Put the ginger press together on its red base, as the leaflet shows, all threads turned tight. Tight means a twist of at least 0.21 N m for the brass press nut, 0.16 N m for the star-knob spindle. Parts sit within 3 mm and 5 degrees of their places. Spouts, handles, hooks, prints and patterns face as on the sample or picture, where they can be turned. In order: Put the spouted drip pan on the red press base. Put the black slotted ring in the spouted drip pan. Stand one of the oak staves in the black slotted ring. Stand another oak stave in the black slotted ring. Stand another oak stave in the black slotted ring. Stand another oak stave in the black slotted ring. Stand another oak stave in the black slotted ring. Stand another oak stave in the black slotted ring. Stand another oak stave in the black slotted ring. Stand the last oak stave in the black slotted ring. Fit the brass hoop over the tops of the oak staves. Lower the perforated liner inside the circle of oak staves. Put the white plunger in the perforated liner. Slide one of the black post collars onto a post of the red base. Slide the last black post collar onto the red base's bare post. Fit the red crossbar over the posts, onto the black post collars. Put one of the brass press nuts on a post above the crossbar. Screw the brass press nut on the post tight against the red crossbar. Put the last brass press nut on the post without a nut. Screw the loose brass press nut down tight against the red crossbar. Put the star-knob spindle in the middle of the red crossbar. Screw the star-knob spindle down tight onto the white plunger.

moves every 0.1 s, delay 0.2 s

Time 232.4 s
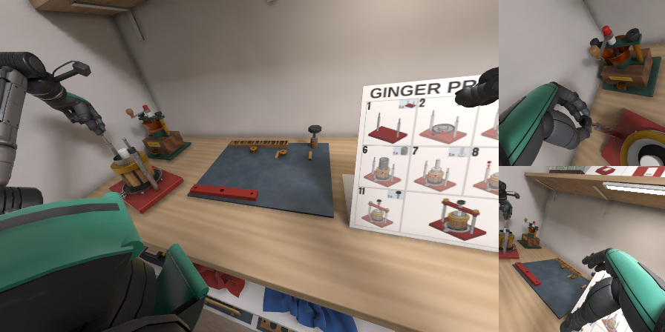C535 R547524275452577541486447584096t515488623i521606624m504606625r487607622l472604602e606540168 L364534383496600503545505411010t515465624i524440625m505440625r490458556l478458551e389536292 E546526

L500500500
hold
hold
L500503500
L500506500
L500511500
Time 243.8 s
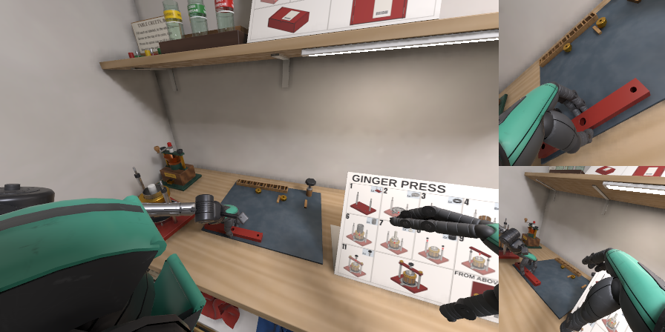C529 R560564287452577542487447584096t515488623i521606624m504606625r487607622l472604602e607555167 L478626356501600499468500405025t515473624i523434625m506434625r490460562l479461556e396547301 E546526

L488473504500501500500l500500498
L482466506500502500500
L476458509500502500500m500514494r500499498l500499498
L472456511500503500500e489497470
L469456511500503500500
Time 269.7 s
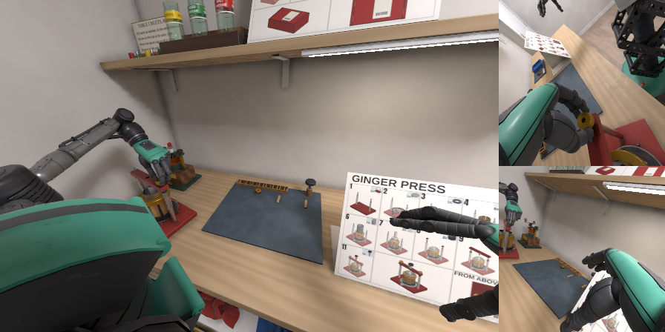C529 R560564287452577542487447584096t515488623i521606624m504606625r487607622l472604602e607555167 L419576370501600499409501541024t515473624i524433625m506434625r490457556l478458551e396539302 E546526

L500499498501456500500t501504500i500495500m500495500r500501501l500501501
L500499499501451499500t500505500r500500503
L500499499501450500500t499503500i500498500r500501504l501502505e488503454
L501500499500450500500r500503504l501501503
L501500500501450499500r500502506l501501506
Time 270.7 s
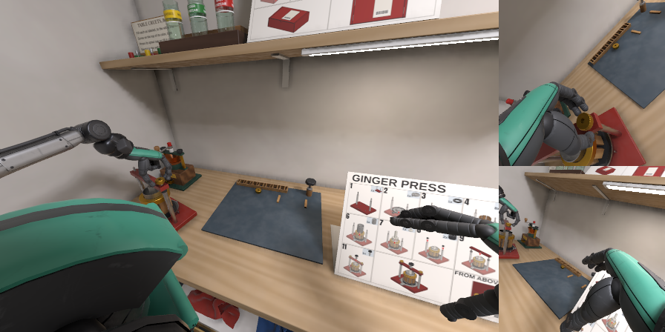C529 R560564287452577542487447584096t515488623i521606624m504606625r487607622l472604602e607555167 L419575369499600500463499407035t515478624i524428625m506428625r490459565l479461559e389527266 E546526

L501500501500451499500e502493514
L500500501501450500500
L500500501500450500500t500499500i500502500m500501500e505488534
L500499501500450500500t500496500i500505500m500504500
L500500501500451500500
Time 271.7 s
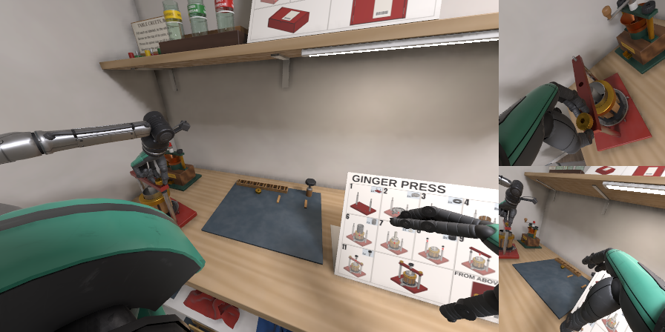C529 R560564287452577542487447584096t515488623i521606624m504606625r487607622l472604602e607555167 L419575370500600501593501463025t515474624i524434625m506433625r490460566l478461560e394519289 E546526

L500499499500543500500t502481494i498510497m500508497r500500497l501500497e490503460
L500500499500549500500t502480494i498512497m500509497
L500500500500550500500t501483495r500500497
L500500500500549500500t501482494m499509496r500500497l501500498
L500500499500549500500i498512496l501499498e495520478
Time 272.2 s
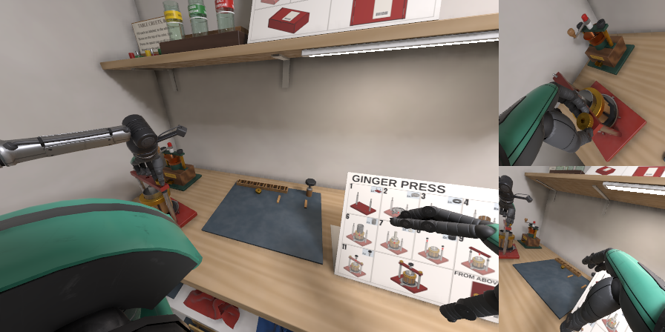C529 R560564287452577542487447584096t515488623i521606624m504606625r487607622l472604602e607555167 L420575369500600500549500413022t516471624i524434625m506435625r490460563l479461557e390521271 E546526

L500500499500549500500t501483495i499511497m500508497r500500497l501499498
L500500500500548500500t501485495i499510497m501507497r500500497l500500498
L500500500500548500500l500500498e496532512
L500500500500549500500t500487496i498508497r500499497l500500498
L500500500500550500500m500507498l500499498
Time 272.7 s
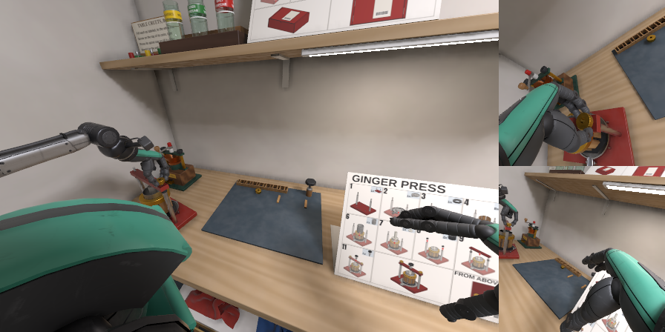C529 R560564287452577542487447584096t515488623i521606624m504606625r487607622l472604602e607555167 L419575369499600500465500406021t515471624i525435625m506435625r490460559l479460554e388534267 E546526

L500499500500550500500
L500499500500550500500t501484495i498509497m500508497r499499499l500499499
L500500500501550500500t501483495i498510497l500499499
L500500500501549501500r500498499
L500499500500548501500t501486496i498508498m500507498
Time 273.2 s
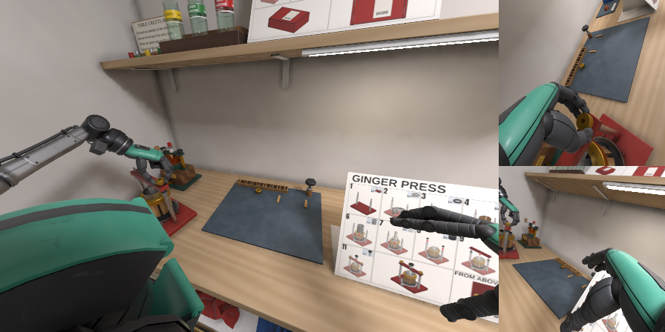C529 R560564287452577542487447584096t515488623i521606624m504606625r487607622l472604602e607555167 L419575369499600500405499469021t515471624i524435625m506435625r490459557l478459552e390541286 E546526

L500499500499542501500t500494498i499503499m500503499r500499500
L500499500500533501500t500501500i500499500m500499500r500501501l500500501
L500499499500520501500
Lt499502500i500499500m500498500r500501500
Lt499502500i500498500m500498500
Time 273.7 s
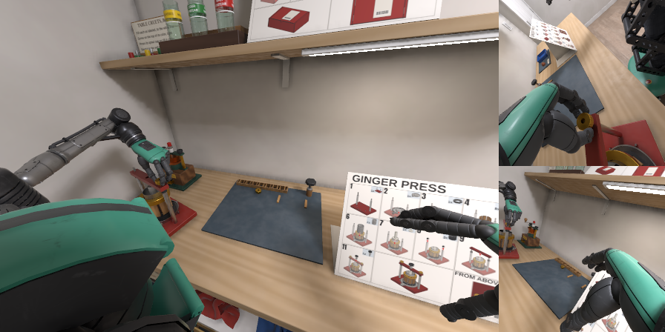C529 R560564287452577542487447584096t515488623i521606624m504606625r487607622l472604602e607555166 L419575370499600501409499541024t516473624i524433625m506434625r490458557l478458551e397539302 E546526

L500500500500500500500t500503500i500496500m500496500
hold
L500500500500499500500t500502500m500497500r500501502l501502502
L500500500500490500500t500502500i500498500r500501506l500501503
L500500500500477500500l501502505
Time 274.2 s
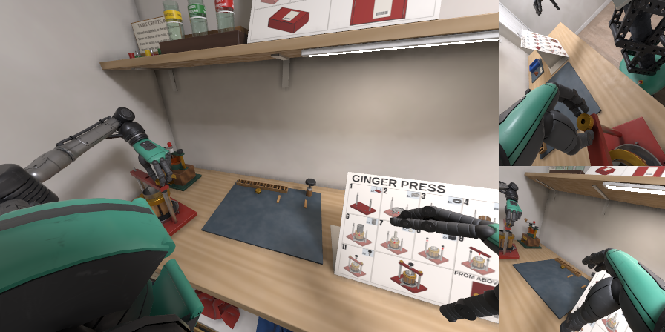C529 R560564287452577542487447584096t515488623i521606624m504606625r487607622l472604602e607555167 L419575370499600500410499544032t515476624i524430625m506430625r490459557l478458552e397539303 E546526

L499500499500463500500m500499500
L499500498500452500500r500500502l500500503
L500499498500446500500r500500502l500500502
L500499499501444500500r500500502
L500499500501444500500r500500502l500500501
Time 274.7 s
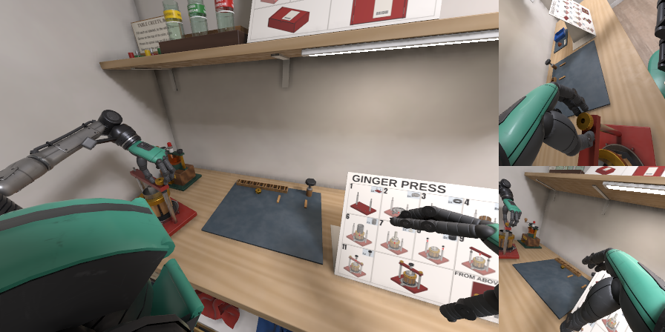C529 R560564287452577542487447584096t515488623i521606624m504606625r487607622l472604602e607555167 L419576369498600500401498486035t515478624i524428625m506428625r490460563l478460557e390539286 E546526

L501500499501444499500r500500502l500500501
L501499499501447499500
L501499500501450500500e504466475
L501499500501452500500
L501500500501453500500e505477497
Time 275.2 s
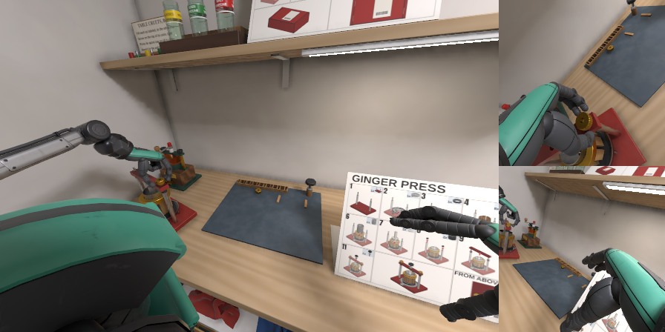C529 R560564287452577542487447584096t515488623i521606624m504606625r487607622l472604602e607555167 L419575369499600500457499410035t515478624i524428625m506428625r490460566l478461559e388528266 E546526

L501500500500453500500e500499509
L501500501500449499500e500502522
L500500501500446500500t500498500i500503500m500503500
L500500501500444500500t500497500i500504500m500504500e507491544
L501500500500446500500m500504500
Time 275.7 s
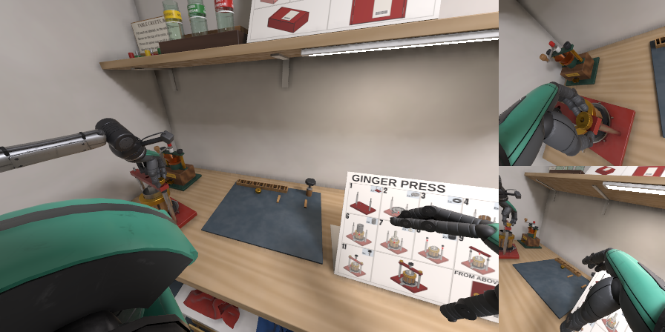C529 R560563287452577542487447584096t515488623i521606624m504606625r487607622l472604602e607555167 L420575369500600500543500409035t515478624i524428625m506428625r490460566l478461559e390520273 E546526

L500500500499455501500t500497500i500504500m500504500
L500500499498469501500i500504500m500504500
L500501499498493501500t500498500
L499500498498516501500t500498501i499499500m500499500
L498500497498534500500t500497501
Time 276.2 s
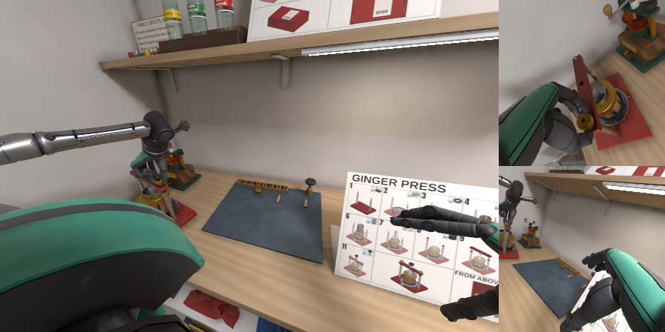C529 R560564287452577542487447584096t515488623i521606624m504606625r487607622l472604602e607555166 L419575369499600500593501463026t515474624i525433625m506433625r490460566l478461559e394520289 E546526

L498500497499544499500t500495499i499504499m500503499r500500499e490503458
L499500498499549499500t501484495i499511498m500510497r500500497l501500498
L499501499500550499500t502475491i498516496m500514495
L500501499500551498500t502480493i498516495m500510496r500500497l501499497
L501501498499551498500t501482494i498517495m500509497r500500497e495521479
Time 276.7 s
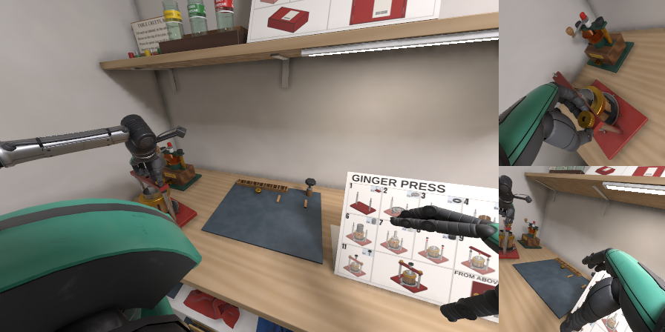C529 R560564287452577542487447584096t515488623i521606624m504606625r487607622l472604602e607555167 L419576369498600498548499412020t516470624i524432626m506437624r490460564l479461558e390521271 E546526

L502501498500551499500t501485495i498514496m500508497r500500497l500500498
L502500498500550499500t501487496i498513497m500508498r500500497l500500498
L501500497500550499500t501490497i498512497m500507498r500500497l500500498e496534512
L501500497500551499500t501492498i499511497m500506498l500499498
L501501497500551499500t501494499m500506498r500499497l500499498
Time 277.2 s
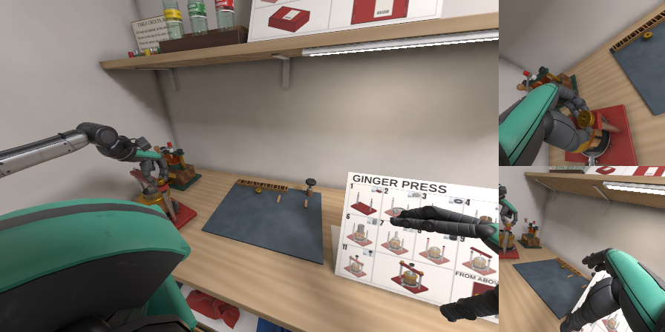C529 R560564287452577542487447584096t515488623i521606624m504606625r487607622l472604602e607555166 L418576369498600499462498408020t515469623i524432626m506436625r490460560l479460555e388535267 E546526

L501500496500551500500t501495499i499510498m500505498l500499498
L501500496499550500500t502495499i499509498l500499498
L500500497499550500500r499499499
L499500497499550500500t504496499i499508498m500504499
L499500497500548500500t503497499i499505499m500503499r500499500
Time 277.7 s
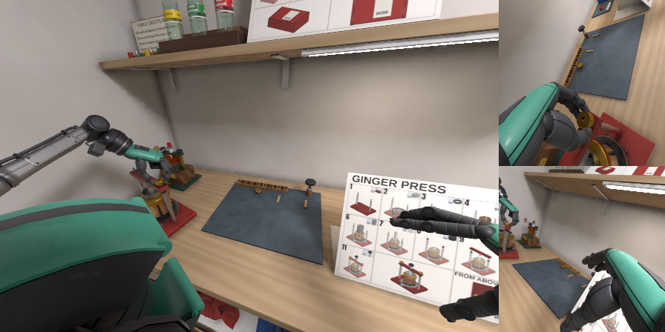C529 R560564287452577542487447584096t515488623i521606624m504606625r487607622l472604602e607555166 L418576369498600501404498472021t514470624i524433626m506436625r491459557l478458552e390541286 E546526

L499500498499541500500t501499500i500502500m500501500r501500500
L499500498499528500500t499500500i500499500m500499500
L499499498498505500500t499501500i500498500m500498500r500501500
L499499499498483500500t500501500i500498500m500498500
L500499499499466499500t500502500i500497500m500498500e488506473
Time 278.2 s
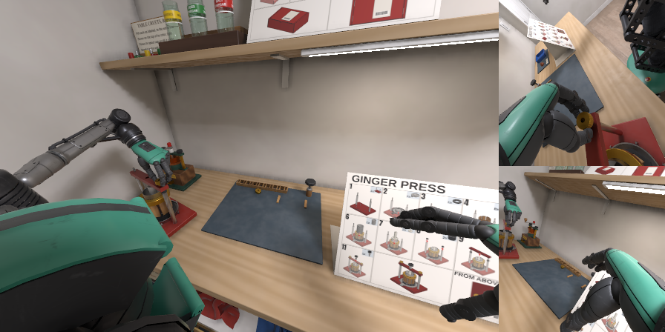C529 R560564287452577542487447584096t515488623i521606624m504606625r487607622l472604602e606555167 L418576370498600502407498538024t514472624i524432626m506434625r491459556l478458551e395540300 E546526

L500499498500455499500t501505500i500495500m500495500r500500502l500501501
L501498498500451499500t501505500i500497499m501495499r500501505l500500503
L501498499500450500500l500501504
L501499499500450500500t501502500m500499500
L501499499501450499500r500500502l501502505e494491458
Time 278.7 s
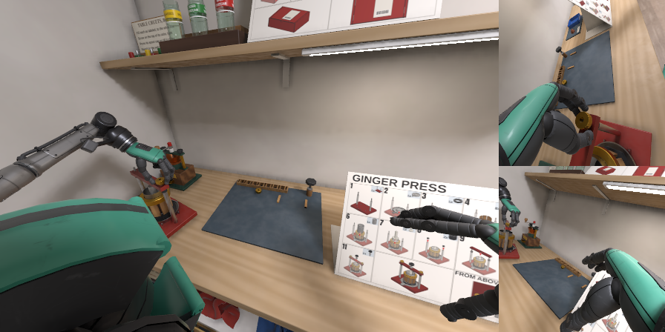C529 R560563287452577542487447584096t515488623i521606624m504606625r487607622l472604602e607555167 L419576369498600500405499470034t514477624i524428625m506428625r491460560l478459553e389541282 E546526

L501499500501450499500r500500502l501502503
L501499500501451499500l501501503
L501500500501452500500r500500502l500500502e503469479
L501500499500453500500e504477492
L501500500500452499500r499500502l500500501e503486504
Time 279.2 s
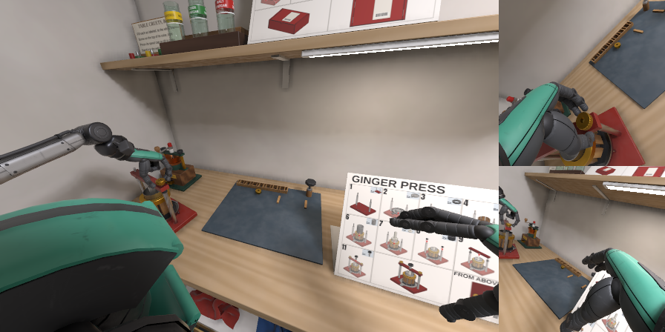C529 R561564287452577542487447584096t515488623i521606624m504606625r487607622l472604602e607555167 L419576369499600500464500407036t515478624i524428625m506428625r491460563l479461558e388530266 E546526

L500499501500451499500e502487514
L500500501500450500500
L500500500500450500500t500498500i500502500m500503500r500499501e505488534
L501500500500450500500t500496500i500504500m500505500
L501500501500451500500
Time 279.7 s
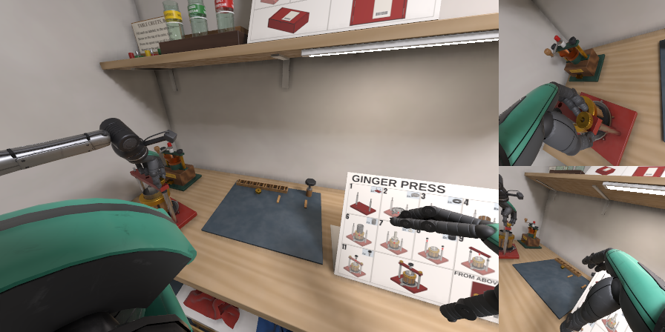C529 R560564287452577542487447584096t515488623i521606624m504606625r487607622l472604602e607555167 L420576369500600500549500413035t515478624i524428625m506428625r490460565l479461560e390522274 E546526

L500500501499459501500t500496500i500504500m500505500
L500500500499469501500t500497500i500504500
L500500499499483500500t500497500i500504500m501500500
L500500499499494500500t500496499i499501500m500502499
L500500499t501487496i499506498m500507497r500500497l500500498
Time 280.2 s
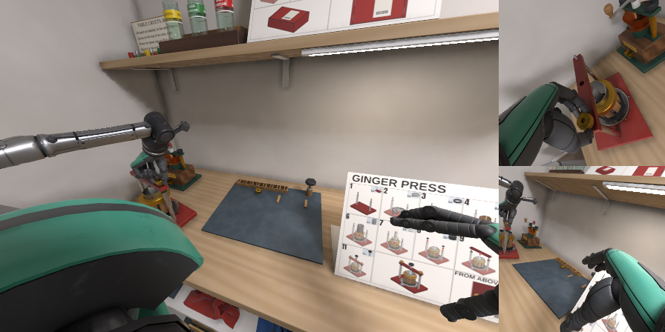C529 R560564287452577542487447584096t515488623i521606624m504606625r487607622l472604602e607555167 L419576369499600501594501466025t515473624i524433625m506434626r490460566l479461560e394522291 E546526

Lt502478493i498510497m499511496l501500497
Lt502480493r500500497
Lt502480494i499511497m500510497r500500497l501499497
L500499500500506500500i499512497r500500497
L500499500500516500500l500500498
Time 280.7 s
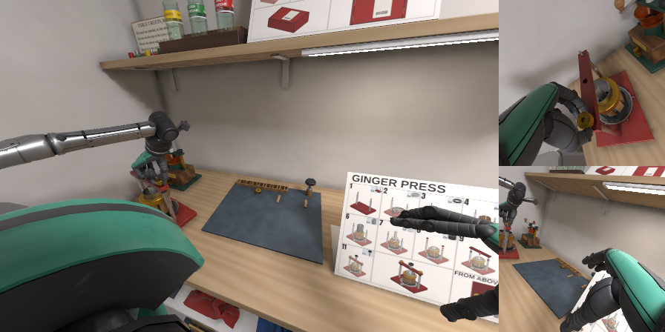C529 R560564287452577542487447584096t515488623i521606624m504606625r487607622l472604602e607555167 L419576369499600500595501468020t515470623i523434625m505436624r490460563l479461557e394522291 E546526

L500499501500529500500t502482494i498510497m500509496r500500497l500500498e492500473
L500499501500541499500t501485495i499508498m500507497l500500498
L501499500500547499500t501487497i499506499m500505498r500499497l500499498
L501499500501549500500t501489497l500499498
L501500500501550500500i499506498r500499498
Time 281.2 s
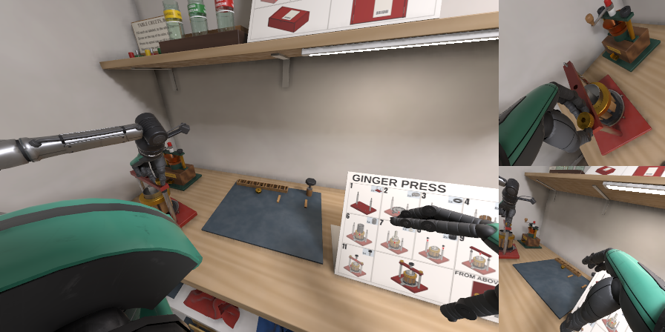C529 R560563287452577542487447584096t515488623i521606624m504606625r487607622l472604602e607555167 L419575369500600500569500428021t515471624i524434625m506437625r490460559l479460553e390521276 E546526

L501500500500550500500t501491497m500505498r500499499l500499498e495518474
L501500500500549500500t501492498i499505498m500504498
L501500500500549499500t501491498i499506498m500505498r499499499
L501499499500550499500t501487497i499508498m500507498r499499499e496532507
L501499499500550500500t502484495i499509497m500508497
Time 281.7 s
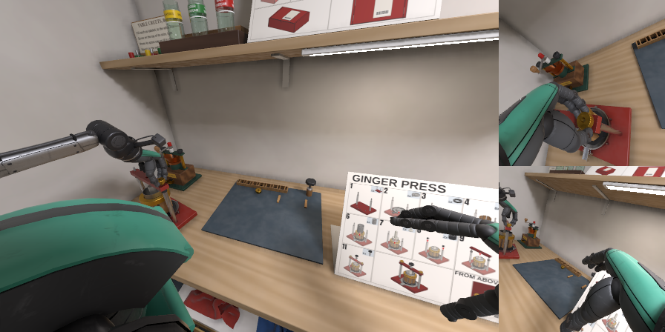C529 R560563287452577542487447584096t515488623i521606624m504606625r487607622l472604602e607555167 L419576369499600500488500401022t515471624i524434625m506436625r490458557l478458551e388530265 E546526

L502500499500550500500t502484495i499510498m500509497r500499500
L502500499500550500500i499509498m500508497
L502499499500550500500t502486496
L501499499499550501500i499508498m500507497
L501499499499550501500t502487497i499507498m500506498
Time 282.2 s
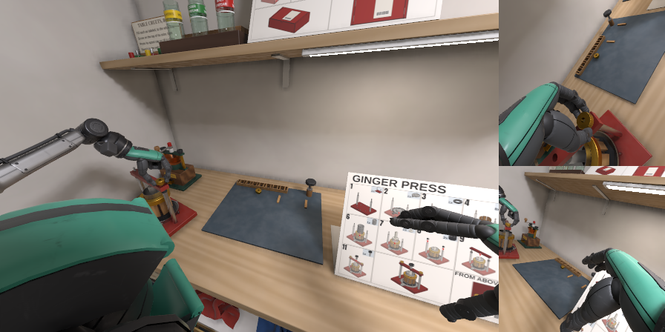C529 R561564287452577542487447584096t515488623i521606624m504606625r487607622l472604602e607555167 L419576370500600501415500447021t514471624i524434625m506436625r490457556l478458551e389542280 E546526

L501499498500550501500t502488497
L501499498500545501500t501494498i499503499m500503499
L500499498499537501500t500499500i500499500m500499500
L500499498498518501500t500500499
L499499498498495500500t500501500i500498500m500498500e499496498
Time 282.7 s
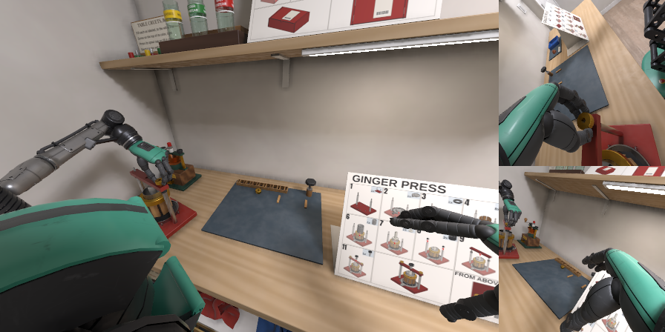C529 R560564287452577542487447584096t515488623i521606624m504606625r487607622l472604602e607555166 L419576370500600501404499529022t514472624i524434625m506436625r490457556l478458551e396540300 E546526

L499500497498474500500t500501500i500497500m500498500
L499500497498460500500t500501500i500497500m500497500
L500499498499453500500t501504500i500496500m500494500r500501502l500501503
L500499498500450500500t501504500m500494500r500502506
L500500499500450500500m500496500r500501505l501502506e489501455
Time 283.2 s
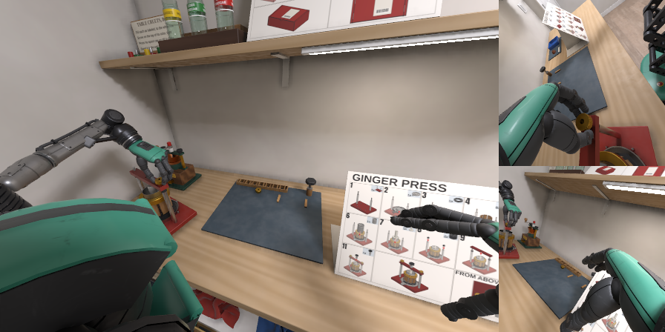C529 R560563287452577542487447584096t515488623i521606624m504606625r487607622l472604602e607555167 L419575369500600498400500498028t514475624i524431625m506432625r490457556l478458551e391539289 E546526

L500500500500450500500m500499500r500501503l500501503
L500500501500450500500r500500502
L499499501501451501500r500500502l500500502
L500499501501452502500r500500502e503467475
L500499500500453502500r500500502
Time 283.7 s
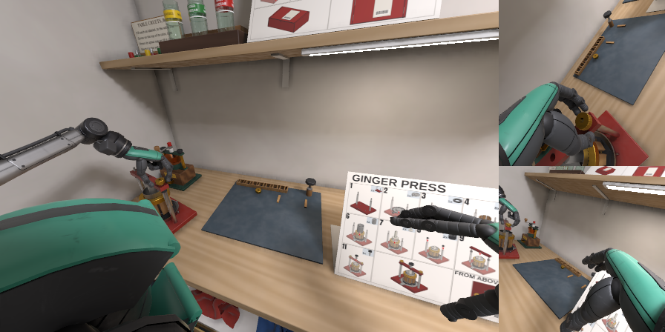C529 R560563287452577542487447584096t515488623i521606624m504606625r487607622l472604602e607555167 L419576369501600498440499420036t515478624i524428625m506428625r490459562l478460556e388533269 E546526

L500499500500453501500r500500502l501500502e505475496
L499499500500452501500e502491506
L499499500501450500500
L498499500500449500500r500501501l500501501e504488526
L499499499499449499500t500497500i500503500m500504500
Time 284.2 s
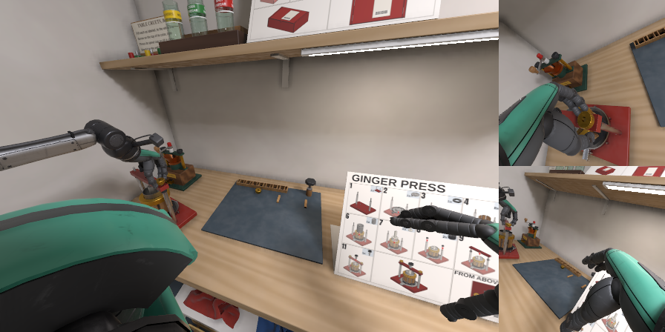C529 R560563287452577542487447584096t515488623i521606624m504606625r487607622l472604602e607555167 L419575369500600499521499402036t515478624i524428625m506428625r490459565l479460559e390521268 E546526

L501500499500450500500t500495500i500504500m500505500
L501500498500453501500i500504500m500505500
L501500498499461501500t500496500i500504500m500505500
L501500498499475500500t500496500i500504500
L501500500500500500500i500501500m500502500
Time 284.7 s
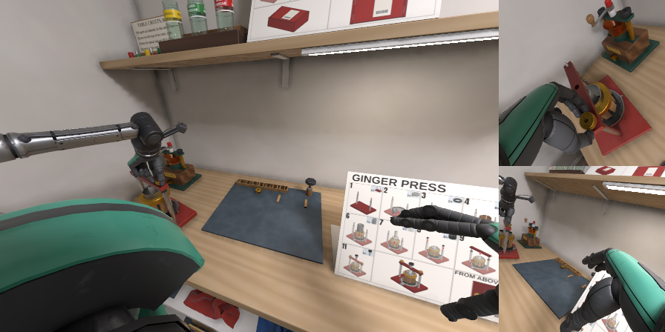C529 R560563287452577542487447584096t515488623i521606624m504606625r487607622l472604602e607555167 L418575368500600501588500453027t515474624i524432625m506433625r490460566l478461560e394517286 E546526

L501500501500523501500t501487497i499505499m500505498r500500498l501499498e494501482
L500500500500539501500t503478493i498511497m500509496r500500497
L500501500500546500500l501499497
L500501500500549500500t502481494i499513497m500509497r500500497
L501501501500550500500t501484495i499512497m499507498r500500497l501500498
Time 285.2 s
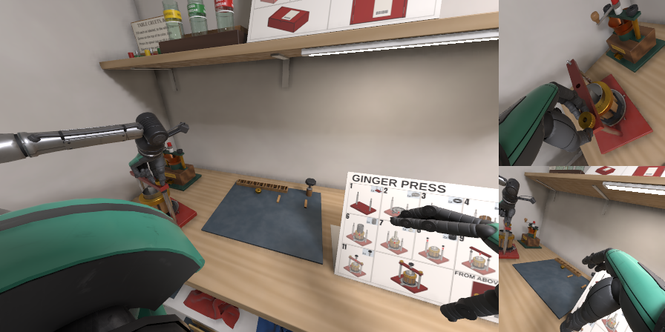C529 R560564287452577542487447584096t515488623i521606624m504606625r487607622l472604602e607555167 L419575369499600500573501432020t515470624i524433625m506437624r490460564l479461558e391518277 E546526

L502501501500550500500t501486496i499510497m499506498l500500498e494519472
L503501501499549499500t501488497i498509498r500500497l500500498
L502501500499548499500t502491498i499507498m500504499l500500498
L502501500500548499500t503492498r500499497l500499498
L502502499500549499500t503493498i499506498m501503499l500499498e496535515
